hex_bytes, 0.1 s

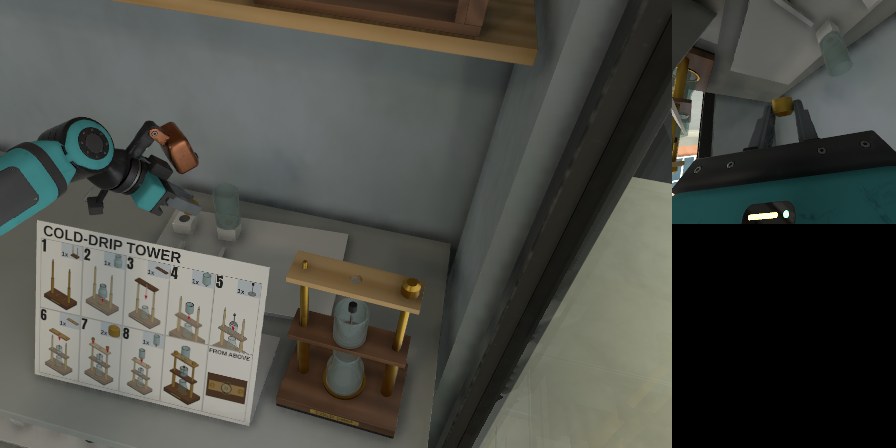R -234 640 711, 57 74 35, -55 2 84, 27. Camera 1691, 4 69 72, 100 -5 0

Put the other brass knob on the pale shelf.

7986F77CE750805771D5C
